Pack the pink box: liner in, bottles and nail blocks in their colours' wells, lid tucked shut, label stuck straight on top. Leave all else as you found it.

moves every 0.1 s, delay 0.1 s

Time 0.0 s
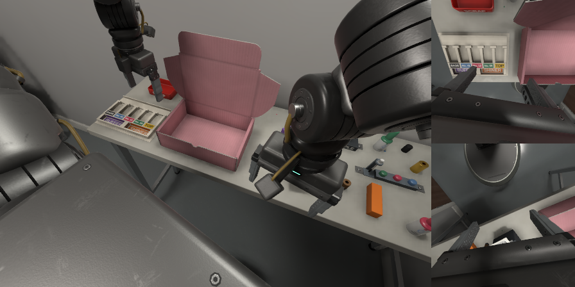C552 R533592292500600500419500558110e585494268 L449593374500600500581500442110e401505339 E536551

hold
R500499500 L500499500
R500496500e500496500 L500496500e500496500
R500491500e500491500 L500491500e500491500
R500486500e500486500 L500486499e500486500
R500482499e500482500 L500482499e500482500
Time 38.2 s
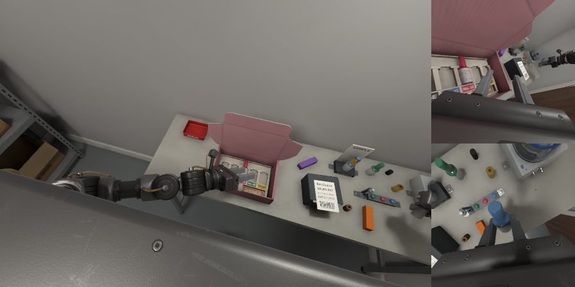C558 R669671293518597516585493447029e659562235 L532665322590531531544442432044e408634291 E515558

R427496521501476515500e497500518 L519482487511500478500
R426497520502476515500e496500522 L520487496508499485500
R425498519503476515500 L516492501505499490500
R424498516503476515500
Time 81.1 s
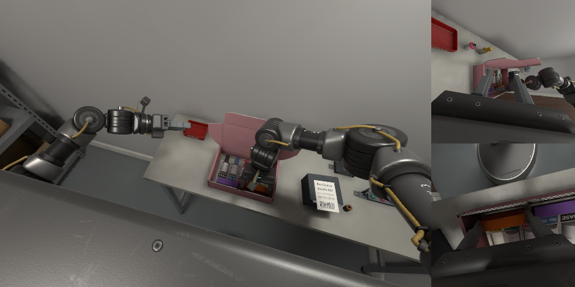C558 R541692317500598482404505527089e587594305 L476643358588542523548421461044e382619290 E515558

R497503504503500500500
R498503503509500500500
R500505501513501500500
R501508499513501501500
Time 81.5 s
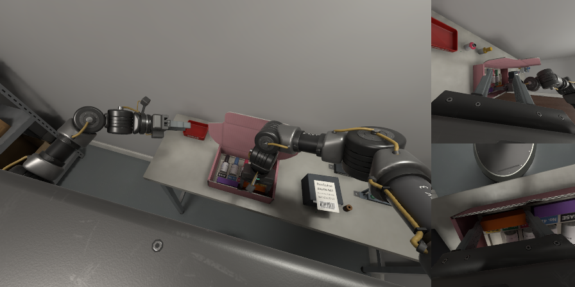C558 R540694318501599489404504527089e587596304 L476643358588542523548421461044e382619290 E515558

R501509498509501501510
R501506498505500500507
hold
hold
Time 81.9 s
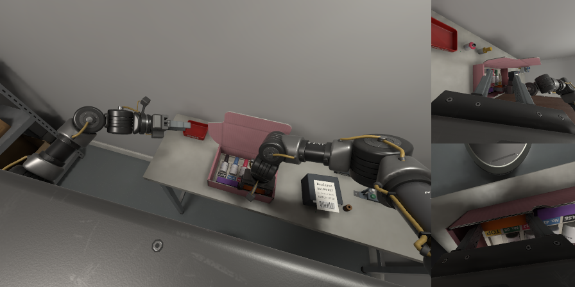C558 R540697318500600500404500528089e591598301 L476643358588542523548421461044e382619290 E515558

hold
R500500500
hold
hold
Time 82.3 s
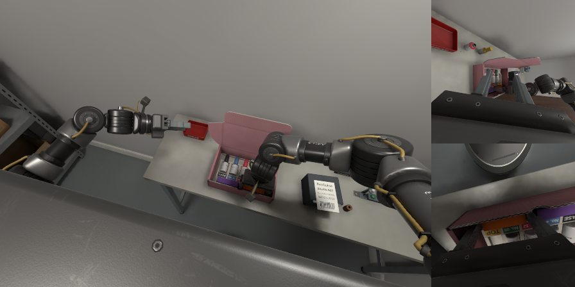C558 R540697318500600500404500528096e592598301 L476643358588542523548421461044e382619290 E515558

hold
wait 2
R500491500 L492493502
R501480500501499501500e507487505 L482485504
R502468502503496503500e517479506 L467473508
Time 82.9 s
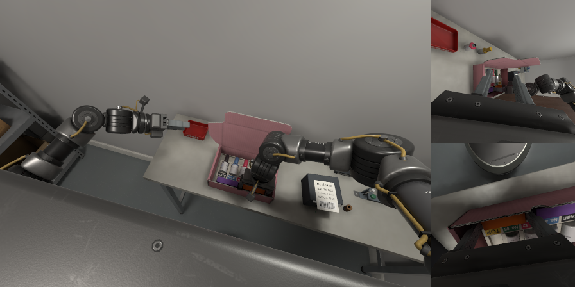C558 R540693318500600501404500528096e592596302 L473641359588542524548421461044e380617290 E515558

R504460503506492505500 L456465511
R512452507510486507500 L449459513500500501500
R522448509514481509474 L449459514
R535450509517478510500 L461468510
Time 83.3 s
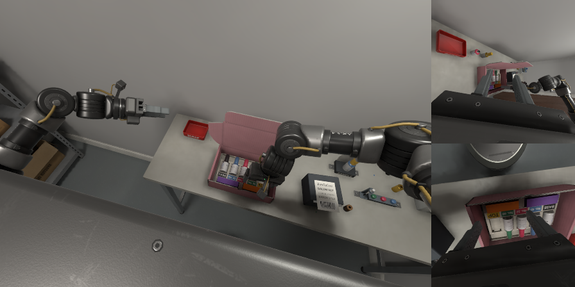C558 R544678320492599510401491514096e602588302 L457628363587542524549422461044e372607291 E515558

R545453508519476509500 L473476507
R553460503521475507500e580476439 L488488503
R557467499523475505500e575482425
R558472500524476501500 L500500500
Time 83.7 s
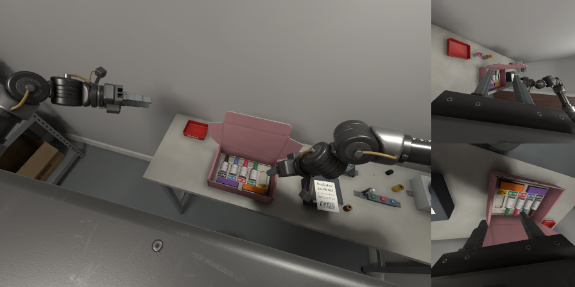C558 R560661322475592529404481478070e630578287 L447620366587543523549422461044e365598291 E515558

R554475504522477498500
R548475511518481496500 L499500500
R540477516512486495500
R529481515507491495500
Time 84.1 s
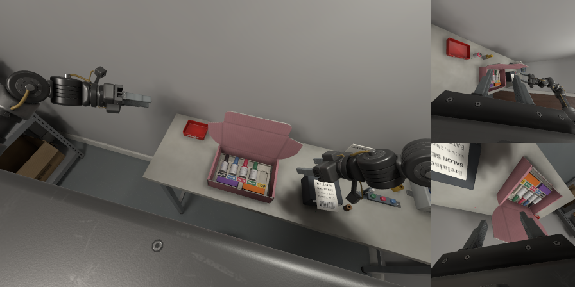C558 R582649326466583546415495447070e652570258 L447620366587543523549422461044e364597292 E515558

R519486510504494496500
R510492504
hold
hold
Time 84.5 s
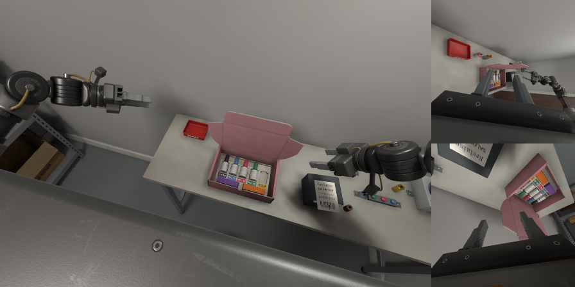C558 R588645328467582547418500442070e654568254 L447620366587543523549422461044e365597291 E515558

hold
hold
B500500495
B500500482
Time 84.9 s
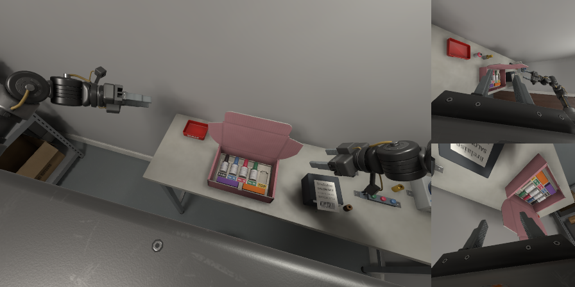C558 R588645328467582547418500442070e654568254 L447620366587543523549422461044e365597291 E515558

L501499500 B500500463
R502500499 L503499500 B500500446
B500500438
R503500499 B500500438
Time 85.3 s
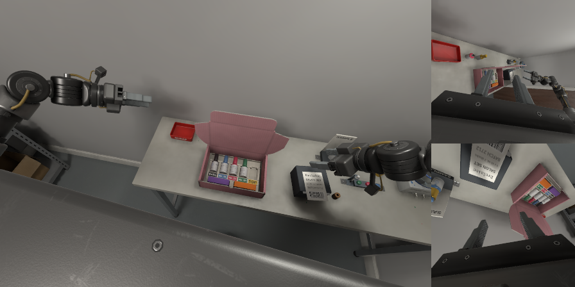C558 R588645328467582547418500443070e653567258 L448620366587542523548422461044e364597289 E515558

B500500445
B500500460
R497499500 B500500479
R497500501 L497500500
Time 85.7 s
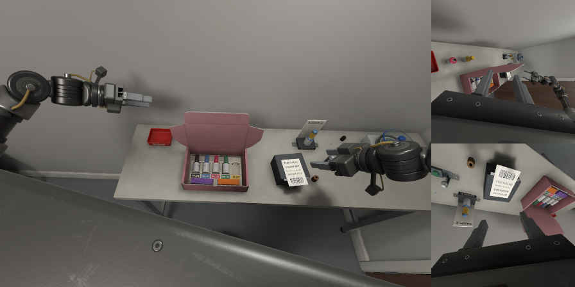C558 R588645328467582547418500442070e653567256 L447620366587543523549422461044e364598291 E515558

L497500500
R499500501
hold
hold
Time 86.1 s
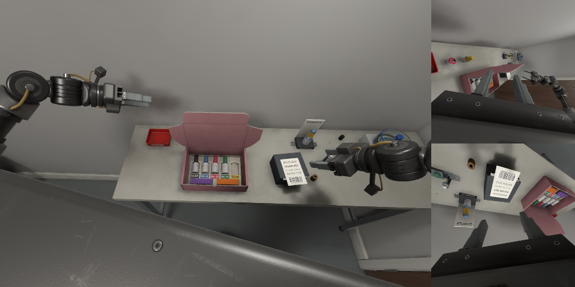C558 R588645328467582547418500443070e654568254 L447620366587543523549422461044e365597292 E515558

L503504501501502502500
L506511503503505503500
L512520506506510505500
L518530510508514508503
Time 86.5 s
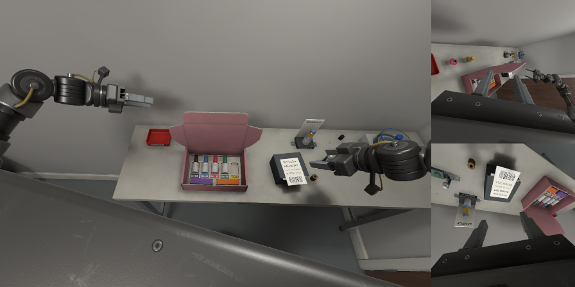C558 R588645328467582547418500443070e654568255 L448622367587544521549424457044e366597294 E515558

L524539518512518510500
L526546525516522512500
L525550530519524513500
L521551532522525513500
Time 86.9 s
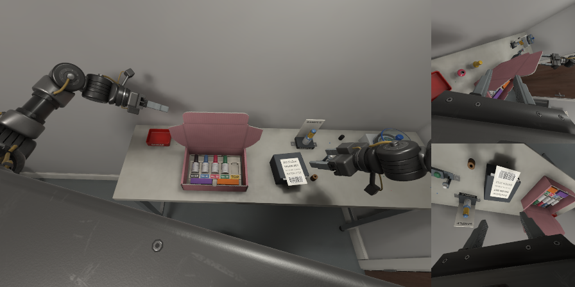C558 R588645328467582547418500443070e654568255 L458638374584553507543440433047e377599308 E515558

L518549526523524513500
L516547517524522513500
L518547505524519512500
L520545496522515510500
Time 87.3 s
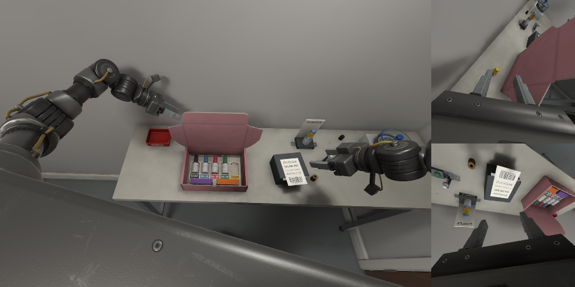C558 R588646328467582547418500443070e653567254 L465657383575566500525471408047e394597325 E515558

L521542493518511508500
L519537495514508507500
L515530497510505505500
L510522499507503504500
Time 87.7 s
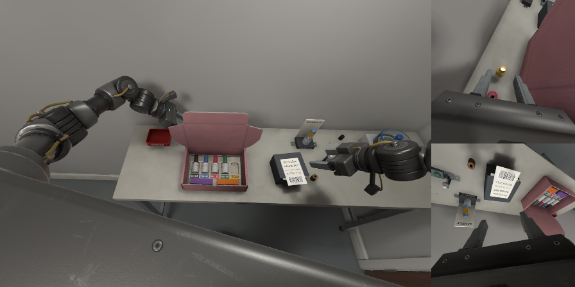C558 R588645328467582547418500443070e654568255 L473673382568573505512495401047e400603325 E515558

L505512499504502502500
hold
hold
hold
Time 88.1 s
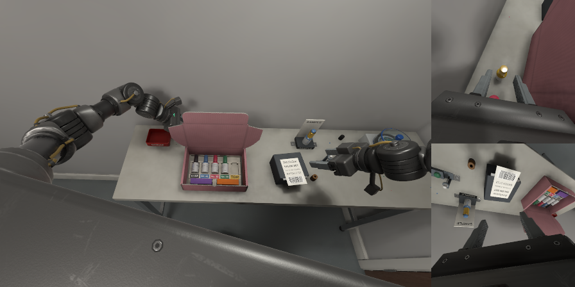C558 R588645328467582547418500442070e654568255 L475677381567574507510500400047e402606325 E515558

hold
L501508500
L502517500
L506527500500499500500
L509531501
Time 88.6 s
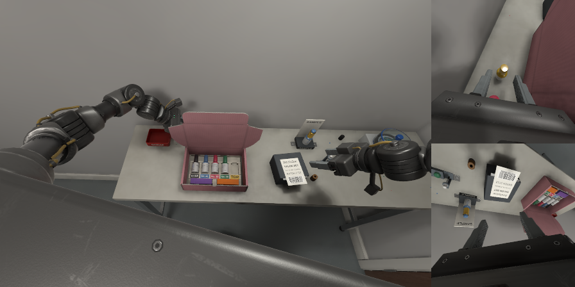C558 R588645328467582547418500443070e654568255 L475682381567574506510500400047e406608325 E515558

L511530502
L512525502
L513518502500500501500
L512515501
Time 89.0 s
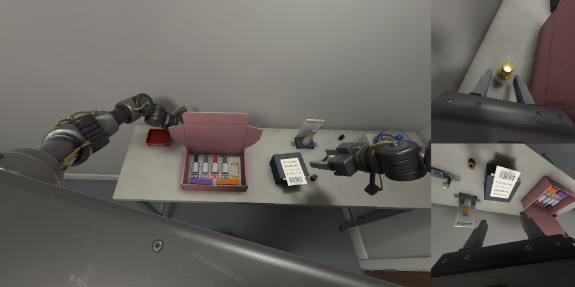C558 R588645328467582547418500443070e654567255 L480693382567574507510500401047e416611326 E515558

L508508501
L503504500
L500500500
L500500500500500500460
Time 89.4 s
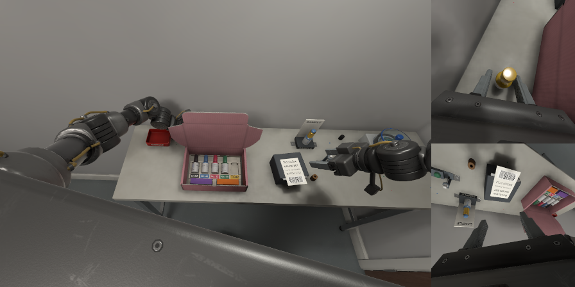C558 R588645328467582547418500442070e653568255 L482696382566575507510500401047e419611327 E515558

L500499500500500500460
L500500500500500500460
L500500500500500500460
L500500500500500500470
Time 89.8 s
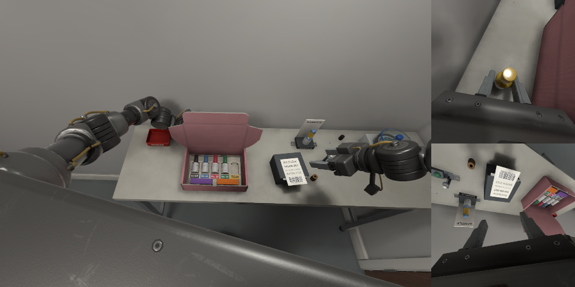C558 R588645328467582547418500443070e654568255 L483696382566575507510500401030e419611327 E515558

hold
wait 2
R492496500501498501500 L499490499
R482492500501496502500 L499480499500500499500
R467484500502492504500 L497468499499501496500
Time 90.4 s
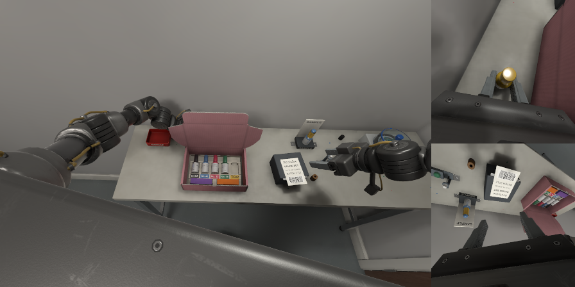C558 R587645328466582547419500442070e653568255 L483695382566575507510500401029e418611327 E515558

R454478500503488506474 L496462498499502493500
R442474501503485507500 L493459498498502492500
R434473502503483508500e484498534 L491461496498502491500
R431474503503484508500e479497540 L489463496498502491500
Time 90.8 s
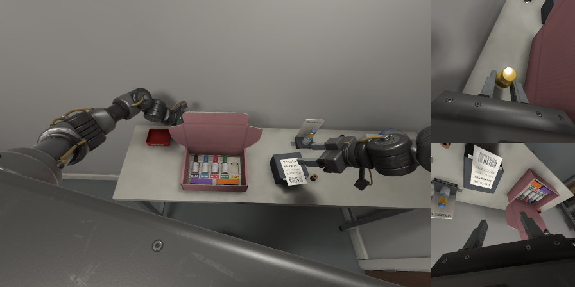C558 R568636328452577543430496429062e649568265 L481679381572569505509498400029e407607326 E515558

R430475503502485507500 L487465495499503491500
R430476501502486507500 L486465495499503492500
R432474501502487506500 L485465495499502492500
R433472500501488506500 L484465494498502492500
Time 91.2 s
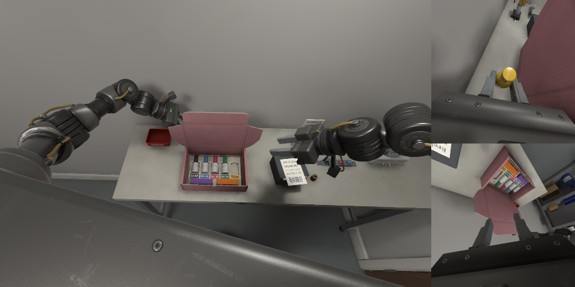C558 R544628329439571535444493417044e641567278 L476667380579562501505496400029e400605324 E515558

R434469499501488506500e462489542 L484465492498502492500
R435467498500489506500 L482462490498503491500
R436465498500489506500 L479459488499503490500
R437464497500490506500 L478456485499503488500
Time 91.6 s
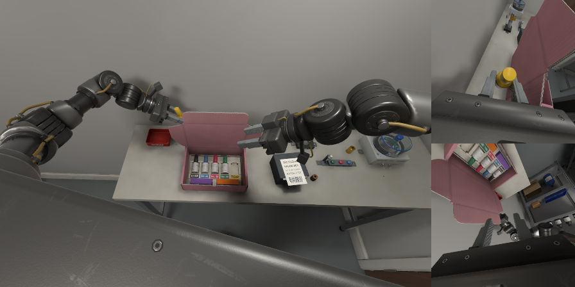C558 R517616329429565525459490409044e626564294 L470653377585553498502493400029e391601321 E515558

R438464496500490506500 L479455481498504487500
R440470496500490506500 L483457474498505484500
R445481497500490506500e459499521 L489461468498505482500
R457492498500492506500e466503515 L501471460498505481500
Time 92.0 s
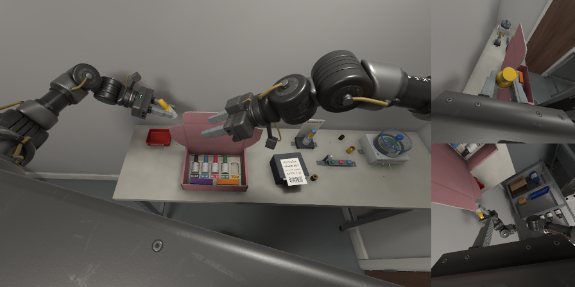C558 R490602328420559512475486404044e605560308 L461634368593535492495491401029e379597312 E515558

R471499499500495504500e477506509 L514480456499506481500
R486503499e489506504 L525488454499506483500
R496501500500499501500 L532491455499505485500
L537490452499505486500
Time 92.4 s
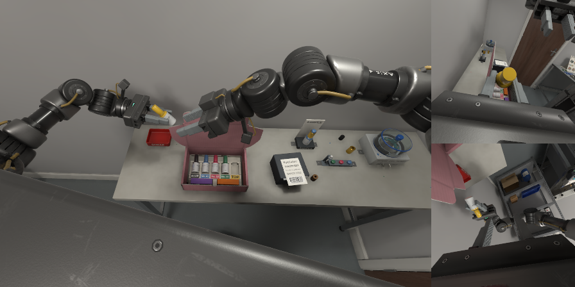C558 R479601327417555507482485403044e599561311 L467626351598512485486492401029e377606301 E515558

L538486450499505486500
L533478451499505486500
L526473455499504487500
L516474465500503490500
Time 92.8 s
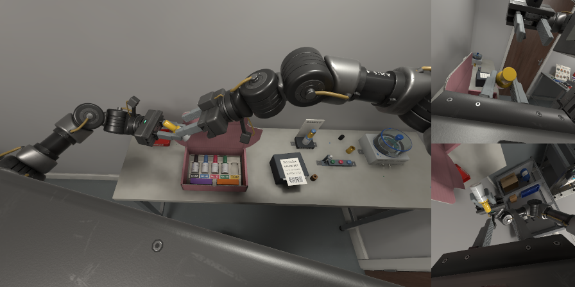C558 R479601327417555507482485403044e598561311 L479621335598496479479494402029e379615293 E515558

L508480477500503494500
L502489489500502497500
L501496497
R500500500
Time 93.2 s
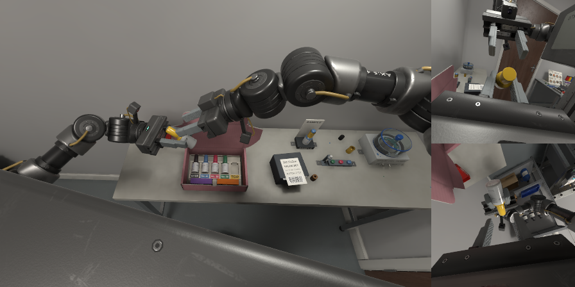C558 R479601327417555507482485403044e599561311 L483613325596486475475496403029e380618287 E515558

L500500500
hold
hold
hold
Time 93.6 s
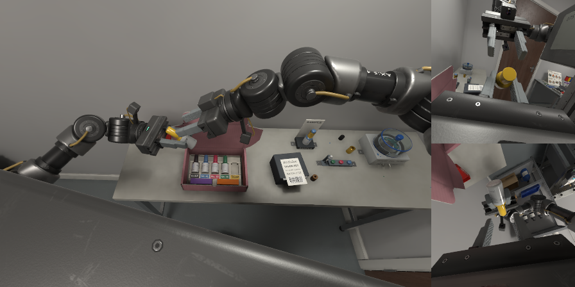C558 R479601327417555507482485403044e599561311 L483613324596486475474496403029e380619287 E515558

R501500500
hold
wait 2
R495503499
R489506500
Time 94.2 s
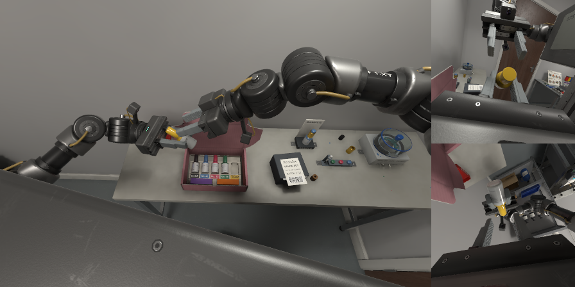C558 R480601327417555507482485403044e599561311 L483613324596486475474496403029e380619287 E515558

R484510501
R482511501
R483511501
R486509500
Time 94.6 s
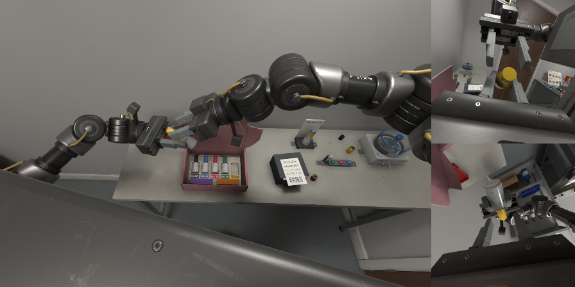C558 R473606327417555507482485403044e592565312 L483613324596486475474496403029e380619287 E515558

R493505500
hold
R500500500
R500500500500500500460
R500500500500500500460
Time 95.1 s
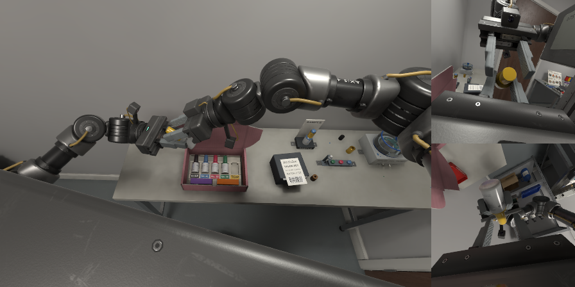C558 R471607328417555507482485403044e590566313 L483613324596486475474496403029e380619287 E515558

R500500500500500500460
R500500500500500500471
hold
hold
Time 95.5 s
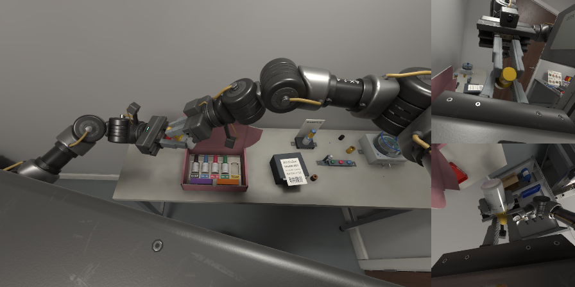C558 R471607328417555507482485403017e590566313 L483613324596486475474496403029e380619287 E515558

hold
hold
L500500501500500500523
hold
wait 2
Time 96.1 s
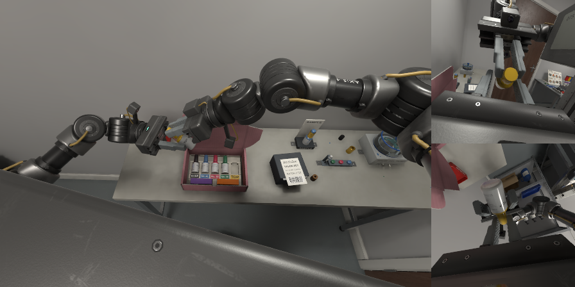C558 R471607328417555507482485403017e590566313 L483613325596486475474496403051e380618287 E515558

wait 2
L496500501
L489501503
R502502501500502500500 L477503506500499501500
R504506503501504500500 L465506510500498502500
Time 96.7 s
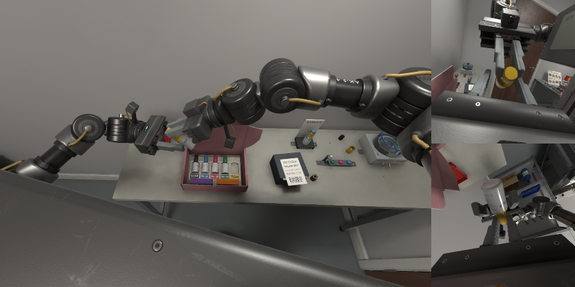C558 R470607328417555507482485403017e590566313 L481613325596486475474496403052e379618287 E515558

R509514507503509499500 L459507517500494505500
R513523511504513498500 L459507525500489510500
R519533514504519497500e511523492 L464507537500484515492
R525544515504525497500e511533488 L469508550500480520500
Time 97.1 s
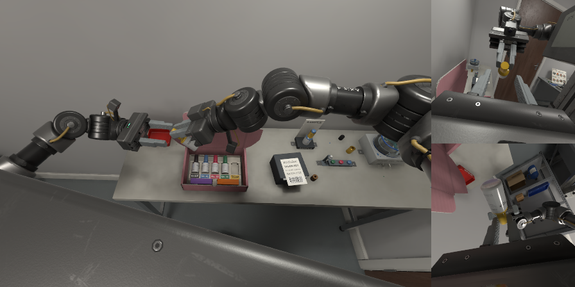C558 R474612330419556517472488405017e593570311 L467616331598493483482494402052e370609284 E515558

R529552511502529497500e509543484 L473508558500479523500
R532559504499531497500e507552479 L474508558501480523500
R534561497495531497500e505552476 L475506552501483522500
R536561494493530497500e504548475 L478504541501487519500
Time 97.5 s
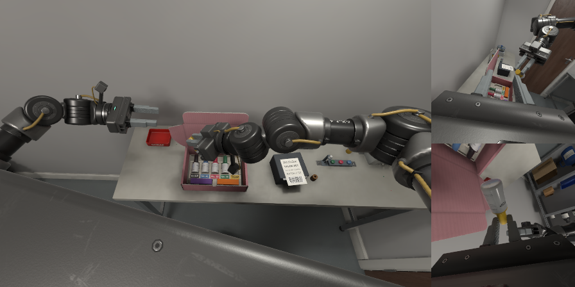C558 R484631335433558546440492421017e596586306 L455619352597521509510494401044e364600286 E515558

R539559498490529497500e504540476 L482502529501491515500
R542557506488528496500e502532480 L488502519502494510500
R544552518486527495500e498523485 L493501511501496506500
R544548529486525494500e493518490 L497501505
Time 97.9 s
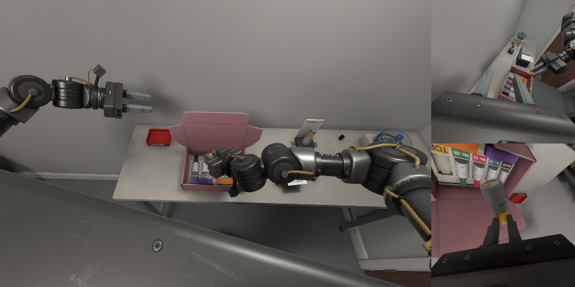C558 R499655335457568560413488451017e598602297 L448620365589540522525499403044e362593291 E515558

R541544536486522493500e486513496
R537541539486520492500e477509502
R531539537486518492500e470506506
R523537528488516492500e465505507
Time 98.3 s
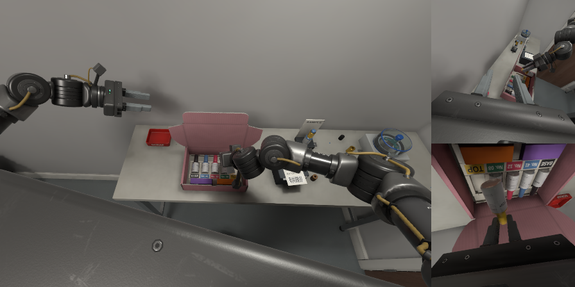C558 R515673347482581555402490483017e593608294 L447620366587542524527500404044e362593291 E515558

R514531518491512493500e467504507 L500500500
R508522510494508494500
R504513504496504496500
hold
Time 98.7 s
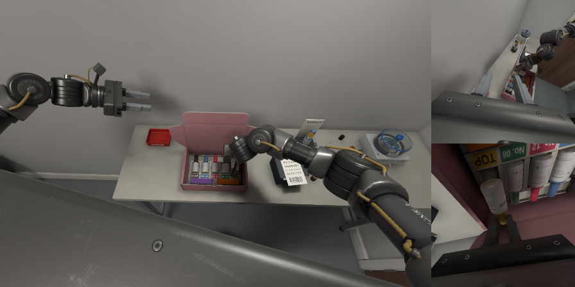C558 R522685356499589545400498501017e581609296 L447620366587542524527500404044e362593291 E515558

hold
hold
hold
hold
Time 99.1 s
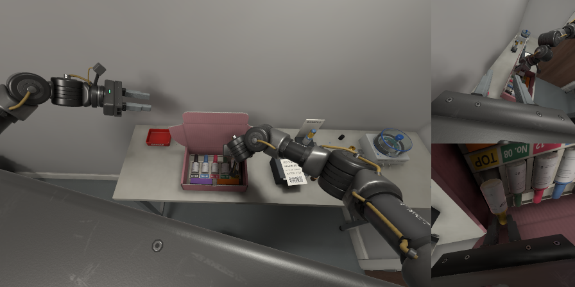C558 R522687356501590544400500502017e579609297 L447620366587542524527500404044e362593291 E515558

R502505500501500500500
R503511499502500500500
R504515498
R502514499502500500500
